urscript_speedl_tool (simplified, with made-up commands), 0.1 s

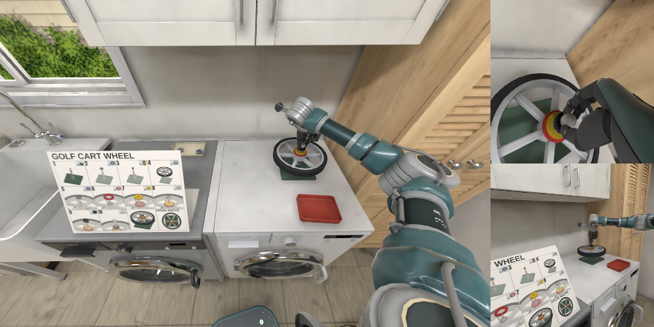R 248 446 562, 3 100 1, 76 -3 65, 14, tips 16 32 124, 24 61 125, 6 62 125, -10 40 62, -21 39 56. Base. Camera 1452, 0 71 70, 100 0 0

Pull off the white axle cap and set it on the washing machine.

speedl(in_tool([-0.002, -0.003, -0.042, 0.00, 0.00, 0.00]), a=5)
rq_move(255)
set_thumb([0.000, 0.000, 0.000])
set_index([0.000, 0.000, 0.000])
set_middle([0.000, 0.000, 0.000])
set_ring([0.000, 0.000, -0.013])
set_little([0.000, 0.000, 0.000])
set_base([0.000, 0.000, 0.00])
